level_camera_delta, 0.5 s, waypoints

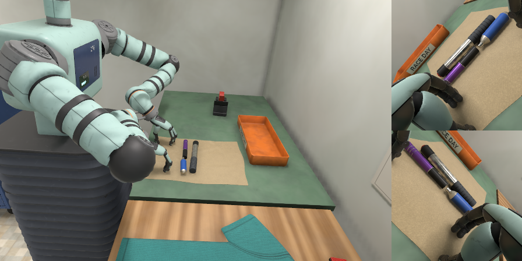R -97 525 669, 2 100 0, 100 -2 -1, 37, tips 12 15 104, 18 64 105, 4 65 105. L -92 525 832, 2 100 0, -100 2 1, 38, tips 12 -14 105, 18 -64 106, 4 -64 105. Base. Camera 1357, 3 49 87, 100 -6 0

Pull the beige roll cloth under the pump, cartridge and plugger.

R508503499500500500479t500505501i500490500m500492500 L507503500500500500482t501492500i500512500m500510500 B500500500
